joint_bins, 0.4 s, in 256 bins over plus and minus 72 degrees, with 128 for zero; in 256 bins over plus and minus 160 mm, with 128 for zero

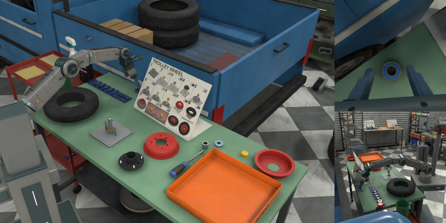R joints 67 60 -12 43 -1 60 -149, 267 -739 941, -8 -35 -93, -98 21 1, 56. Torso joints 473. Base. Camera -1312 23 1939, 70 -43 -57, -52 -85 1

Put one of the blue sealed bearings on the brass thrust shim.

128 130 128 127 128 127 128 130 128 128 128 128
